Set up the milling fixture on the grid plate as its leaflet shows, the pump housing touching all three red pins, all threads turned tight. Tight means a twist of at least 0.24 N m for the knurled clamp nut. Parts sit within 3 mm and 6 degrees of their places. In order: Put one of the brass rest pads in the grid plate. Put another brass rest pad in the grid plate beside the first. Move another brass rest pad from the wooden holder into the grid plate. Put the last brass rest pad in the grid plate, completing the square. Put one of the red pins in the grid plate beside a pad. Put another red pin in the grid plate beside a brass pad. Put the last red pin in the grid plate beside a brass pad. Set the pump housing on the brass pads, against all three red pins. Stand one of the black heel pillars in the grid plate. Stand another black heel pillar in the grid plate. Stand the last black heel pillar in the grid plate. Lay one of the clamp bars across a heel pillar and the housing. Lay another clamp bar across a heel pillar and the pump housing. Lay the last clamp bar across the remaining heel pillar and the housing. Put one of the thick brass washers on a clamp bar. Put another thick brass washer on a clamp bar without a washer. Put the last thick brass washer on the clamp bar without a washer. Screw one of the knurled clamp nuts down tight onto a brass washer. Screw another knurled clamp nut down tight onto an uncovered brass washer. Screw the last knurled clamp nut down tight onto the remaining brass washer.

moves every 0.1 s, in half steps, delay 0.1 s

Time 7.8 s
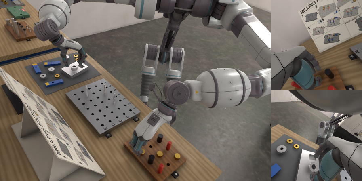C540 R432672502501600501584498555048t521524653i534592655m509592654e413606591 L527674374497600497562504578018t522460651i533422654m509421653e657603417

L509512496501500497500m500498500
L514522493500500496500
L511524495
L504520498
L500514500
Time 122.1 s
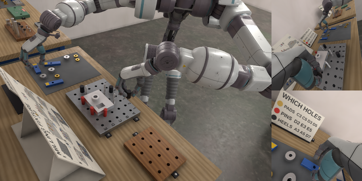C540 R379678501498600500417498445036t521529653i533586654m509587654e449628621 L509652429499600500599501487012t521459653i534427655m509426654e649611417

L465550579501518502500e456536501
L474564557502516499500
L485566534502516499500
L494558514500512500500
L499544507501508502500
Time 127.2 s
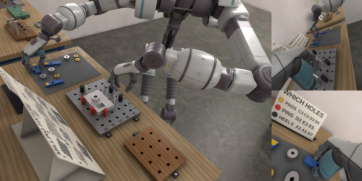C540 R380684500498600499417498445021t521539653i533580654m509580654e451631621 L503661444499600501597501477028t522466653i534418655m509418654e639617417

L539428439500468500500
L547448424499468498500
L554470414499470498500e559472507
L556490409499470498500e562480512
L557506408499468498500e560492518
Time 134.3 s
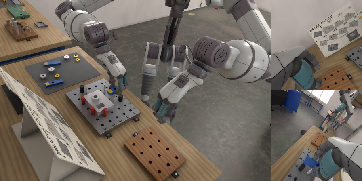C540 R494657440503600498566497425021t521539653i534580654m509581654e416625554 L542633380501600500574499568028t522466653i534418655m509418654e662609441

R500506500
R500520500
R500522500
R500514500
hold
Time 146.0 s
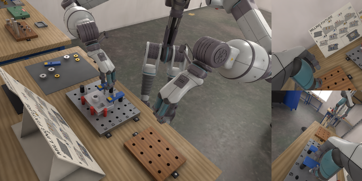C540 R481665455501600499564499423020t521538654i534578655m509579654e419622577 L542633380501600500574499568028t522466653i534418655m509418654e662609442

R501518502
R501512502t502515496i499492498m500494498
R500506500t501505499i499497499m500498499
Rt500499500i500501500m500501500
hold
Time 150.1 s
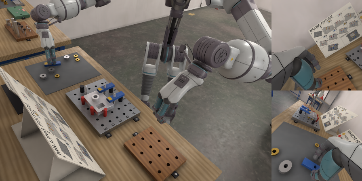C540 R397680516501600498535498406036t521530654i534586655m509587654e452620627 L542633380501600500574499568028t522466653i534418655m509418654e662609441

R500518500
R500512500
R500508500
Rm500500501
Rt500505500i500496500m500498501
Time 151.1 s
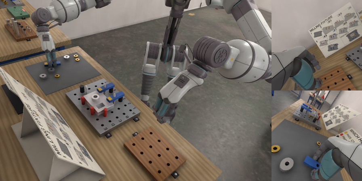C540 R397683516501600499535498406029t521531654i534581655m509582655e452621626 L542633380501600500574499568028t522466653i534418655m509418654e662609441

Rt500510499m500500499
hold
Rt501507498m500497499
Rt501513496i499497499m500493498
Rt502519494i499494498m499490497
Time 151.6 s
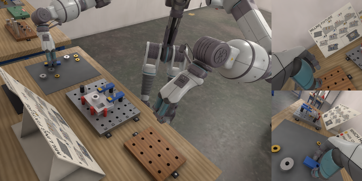C540 R397683516501600499535499406024t521536654i534580654m509579654e452621626 L542632380501600500574499568028t522466653i534418655m509418654e662609441

Rt502521494i499493499m499490497
Ri499494499
hold
R501504497
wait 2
R504482494500490500500
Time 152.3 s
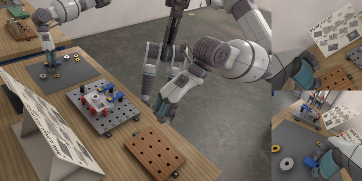C540 R397684516501600498535498406021t521537654i533578654m509577654e452621626 L542632380501600500574499568028t522466653i534418655m509418654e662609441

R509460487500480500500
R528444466500468500500e455470484
R550442447499458498500e441468471
R565448433499448498500
R572460425502444499500
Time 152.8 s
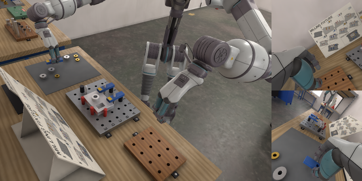C540 R404672507501600498559498419021t522537653i533579654m509578655e444616622 L542632380501600500573499568028t522466653i534418655m509418654e662609441

R574466419500440500500t500518495m500490496
R574470419500438500500
R575470421501434497500
R575470421501432497500
R574470419499432498500e416450376
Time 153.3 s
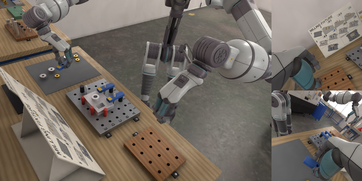C540 R424664486502600499594498465021t521537654i533579654m509578655e423610602 L542632380501600500573499568028t522466653i534418655m509418654e662609441

R574470419500434500500e418436368
R569472427500440500500e429428368
R563476434502446499500
R550478447499456498500
R533488466499472498500
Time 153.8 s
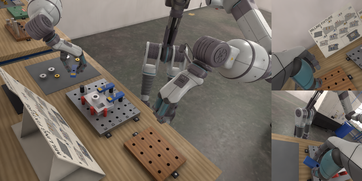C540 R442657467501600501598499520021t521537654i533579654m509578655e403592568 L542632380501600500573499568028t522466653i534418655m509418654e662609441

R522492481499484498500
R517492485499488498500
R515494484499488498500
R515494481500488500500
R517494481500488500500
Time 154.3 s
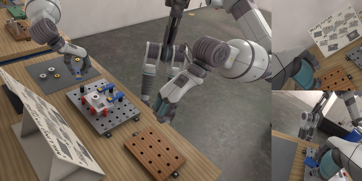C540 R447656462502600500594498534021t521537654i533579654m509578655e397578552 L542632381501600500574499568028t522466653i534418655m509418654e662609441

R515492484500488500500e493392435
R515492484499488498500e502372421
R517496481499486498500e514370404
R522502476500480500500e525394392
R527504469500476500500e532422391
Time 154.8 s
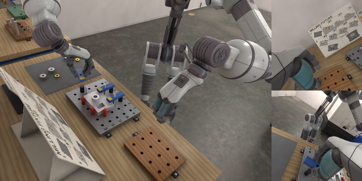C540 R452655456502600501589498546021t521537654i533579654m509578655e397547532 L542633381501600500574499568028t522466653i534418655m509418654e662610441

R531504467499474498500e535440398
R525512474500474500500e532466411
R517526485500474500500e527488427
R510526493500478500500t499518495m499489495
R505510496
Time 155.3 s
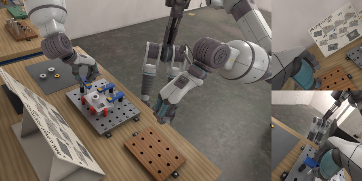C540 R458659450502600502575498566021t521537654i533579654m509578655e405534506 L542633380501600500573499568028t522466653i534418655m509418654e662610441

hold
hold
hold
hold
R499500498499500498500
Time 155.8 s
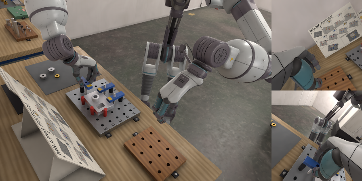C540 R458660450501600501573498568021t521537654i533579654m509578655e406534503 L542632380501600500574499568028t522466653i534418655m509418654e662609441

R497502499
R498504501
R501506502500502500500
R500508500
R500510500
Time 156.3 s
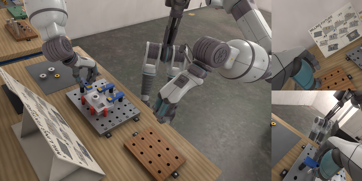C540 R458661450502600501574498568021t521537654i533579654m509578655e406535503 L542633380501600500574499568028t522466653i534418655m509418654e662609441

hold
hold
hold
hold
R500508500
R500516500
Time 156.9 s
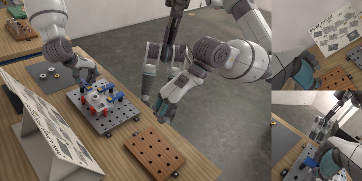C540 R458662450502600501574498567021t521537654i533579654m509578655e406535502 L542633380501600500574499568028t522466653i534418655m509418654e662609441

R500522500
R500522500
R500518500
R500512500t499513497i500495499m499491497
Rt500504499i500498500m500497499
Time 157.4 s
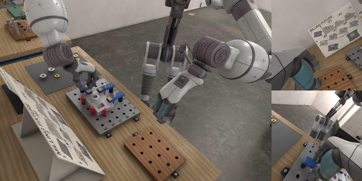C540 R458668449502600501574498568021t521537654i533579654m509578655e407537499 L542633380501600500573499568028t522466653i534418655m509418654e662609441

Rt501500500i500501500m500501500
R500500500t500500499
Rt500500499i500501500m500501500
Rt500500499i500502500m500501500
Rt500498500i500503500m500503500
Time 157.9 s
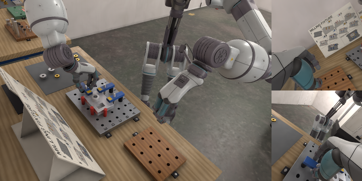C540 R458669449502600501574498567024t521535653i533580654m509579655e407538499 L542633380501600500574499568028t522466653i534418655m509418654e662609441

Rt500494500i500506500m500507499
Rt500495500m500505499
Rt500497500i500502500m500503500
R500498500
R500482500t500501500
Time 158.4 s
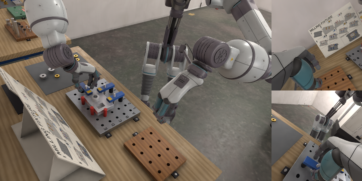C540 R458669449502600501574498567035t521530653i534586654m509585654e407538499 L542633380501600500574499568028t522466653i534418655m509418654e662609441

R501464502e494484521
R498452510e490482534
R493450521e485484547
R486458536
R482470545
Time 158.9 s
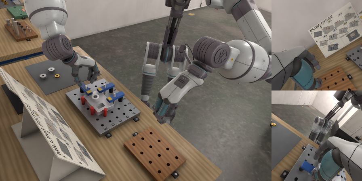C540 R457659451502600500574498567034t521531653i533585654m509586655e405535507 L542633380501600500574499568028t522466653i534418655m509418654e662610441

R489486532
R496498511
hold
hold
hold
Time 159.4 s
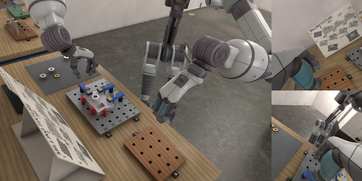C540 R455656458502600501574498567034t521531653i533585654m509586655e401536517 L542633381501600500573499568028t522466653i534418655m509418654e662610441

hold
R497498504
hold
hold
hold
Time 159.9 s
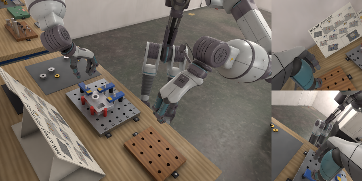C540 R455655458502600501574498567034t521531653i533585654m509586655e401536517 L542632381501600500574499568028t522466653i534418655m509418654e662610441

hold
Rt500495501i499506502m499495497
Rt500482502i497521503m498480483
Rt501470502i494531502m498471463
Rt501466499i491531498m500477450
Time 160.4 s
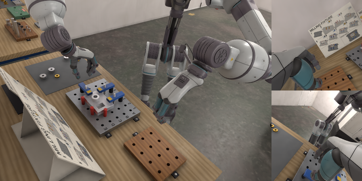C540 R455655458502600501574498567040t521525654i532594657m508577649e401536517 L542633380501600500574499568028t522466653i534418655m509418654e662610441

Rt500472496i493523495m501490459
Ri494512496m501497480
Rt500493498m501499493
Rm500500496
hold
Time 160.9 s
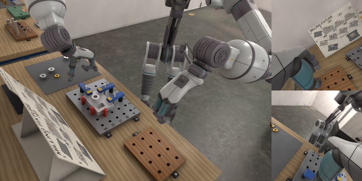C540 R455655458502600501574498567082t521487652i523627654m508554596e401536517 L542633380501600500574499568028t522466653i534418655m509418654e662610441

hold
R500478500500506500500t500502501i500498501
R498458501500514500500t500505501i500495501
R492464506500514500500t500508501i500492501
R485484514502510499500t500510501i500491501e484536550
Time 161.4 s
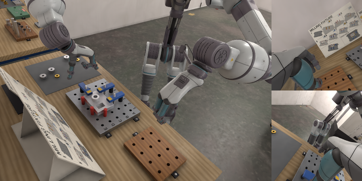C540 R455651458502600501577498564082t522488652i522626654m508554593e400537522 L542633380501600500574499568028t522466653i534418655m509418654e662610441

R480494514502506499500t500511501i500490501e483554553
R479496512502506499500t500509500i500490500e484568559
R482492509500506500500i500489500e488582557
R486494511500506500500t500502498i500490498e492612562
R485496514502506499500t499505500i500490493e502642564
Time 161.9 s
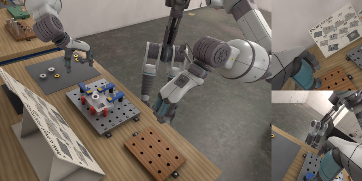C540 R450648461503600501581497558059t522503654i522610655m508554593e396553538 L542632380501600500574500568028t522466653i534418655m509418654e662609441

R470500521500510500500t499508500i501490487
R451510533501516502500t500509498i503491483
R439518543503520501500t501510492i503491488
R435518545503522501500t502511485
R433522546503524501500t502510482i500496498e522540574
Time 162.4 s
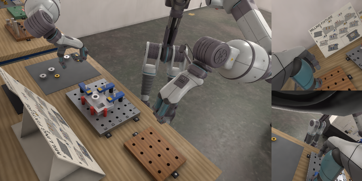C540 R440649468505600500587496548039t522514651i525592637m508554593e401590558 L542633380501600500574499568028t522466653i534418655m509418654e662609441

R428526548503526501500t501509487i500496499e522528569
R422530551503526501500t500504494i500497500e526532567
R423540553502528499500t500503498e523518566
R427552551502528499500t500501500e518502560
R439562539501528502500t501502500e517504549
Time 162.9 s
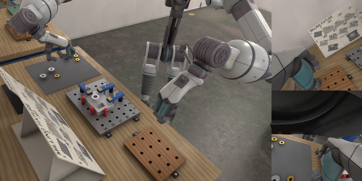C540 R421657481507600501596493526024t524526633i525587635m508554593e408600578 L542633380501600500574499568028t522466653i534418655m509418654e662610441

R458580527501526502500t501500500e519518535
R475590517503524501500t500503499i500497499m500500499e519528522
R489582505500522500500t500501500i500500499m501500500e518528514
R498568501498520501500t500502500i500499500
R500554500498514501500i500502501m500500501
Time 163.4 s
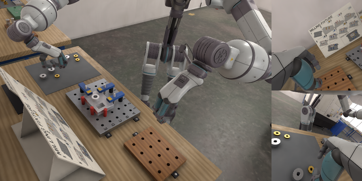C540 R411677488508600500600492502020t524529633i525585635m508554592e413605585 L542632380501600500573499568028t522466653i534418655m509418654e662609441

R501536502500508500500
R502514499i500501500
hold
hold
hold
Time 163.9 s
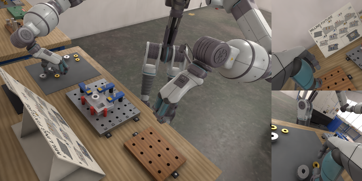C540 R412685488508600500600492495020t524530633i525587635m508554593e415609586 L542633380501600500573499568028t522466653i534418655m509418654e662609442

hold
hold
hold
R499500498
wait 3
R501508497501500502500
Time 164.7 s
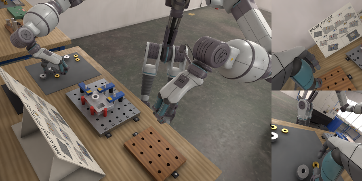C540 R411685488508600500600492495020t524530633i525587635m508554593e415609586 L542633380501600500574499568028t522466653i534418655m509418654e662609442

R501516497
R501516497
R500514500
R498512501
R498508501
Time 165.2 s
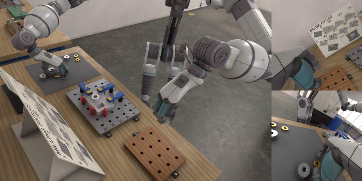C540 R412689488507600500600493495020t525530633i525587635m508554593e415610585 L542633380501600500574499568028t522466653i534418655m509418654e662609442

Rt499500501
R500502500500502500500t499501501i500498500
Rt499504501i500495500
hold
Rt500504500i501495500
Ri501495500
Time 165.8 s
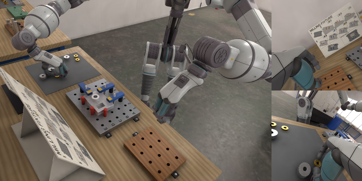C540 R411689488507600500600493494016t524532633i526583635m508554593e415610585 L542633380501600500574499568028t522466653i534418655m509418654e662609442

Ri501495500
Rt500503500i500495500
Rt500503500i500501500
Rt500499500i500499500
Rt500503499i501495498m500500498
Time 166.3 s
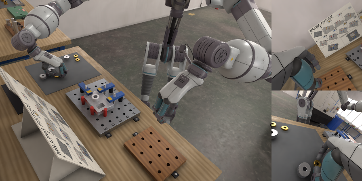C540 R411689487507600500600493494010t524535633i526577635m508554593e415610585 L542633380501600500573499568028t522466653i534418655m509418654e662609442

Rt501508497i502489496m500499496
Rt501513495i502487493
Ri502488494m500500496
Rt501514495i502487494m500500496
Rm500500496
Rm500500496
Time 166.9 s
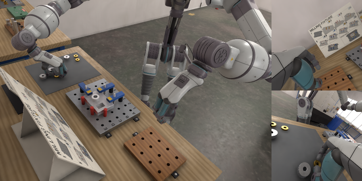C540 R411689487507600500600493494008t524536633i526576635m508554587e415610585 L542633380501600500574499568028t522466653i534418655m509418654e662609442

Rm500500496
hold
R500498500m501500496
R500492500
R502482499
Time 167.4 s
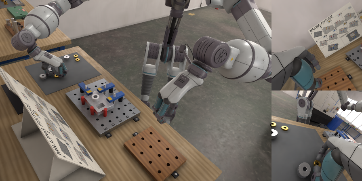C540 R411689487507600500600493494008t524536633i526576635m509554582e415610585 L542633380501600500574499568028t522466653i534418655m509418654e662609442

R505470497m500502499
R521452488500502500500
R543438475500506500500e495488504
R566440461500506500500e496492500
R582452454500506500500e494498487
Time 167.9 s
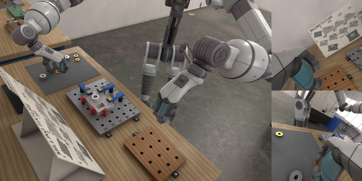C540 R416679485506600499599494492009t524537633i526576636m509556579e414608587 L542632380501600500574499568028t522466653i534418655m509418654e662609441

R587462446499508498500e492500479
R590470447499508498500e491502473
R592476447499508498500e490502465
R594478446499508498500e487500460
R594480446498510496500e487498460
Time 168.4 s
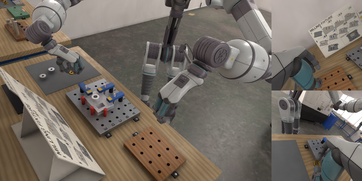C540 R439669471505600500599495485009t524537633i526576636m509556579e412607580 L542632380501600500574499568028t522466653i534418655m509418654e662609441

R594480446498510496500
R593476444496510497500
R593480444497508499500
R592480447497508499500
R589480446498508496500
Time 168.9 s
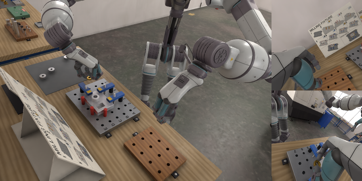C540 R464663456505600499597495477009t524537633i526576636m509556579e407604565 L542633380501600500574499568028t522466653i534418655m509418654e662609441

R582484449498508496500e487486428
R576488454496508497500e504520440
R570494457497506499500e528570453
R569504460496506497500e540584454
R560514464497506499500
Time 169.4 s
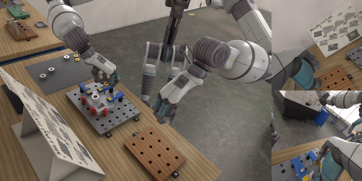C540 R485660443506600499596494471009t524537633i526576636m509556579e407609548 L542633380501600500573499568028t522466653i534418655m509418654e662610441

R537532480499506498500
R515530490
R504518498
hold
hold
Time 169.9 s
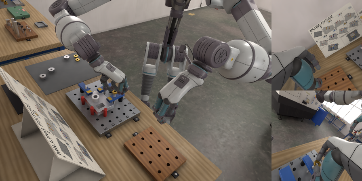C540 R494665438507600498594493468009t524537633i526576636m509556579e412619542 L542633380501600500574499568028t522466653i534418655m509418654e662609441

hold
R499504498501502502500
R497508499
R498508501
R498508501
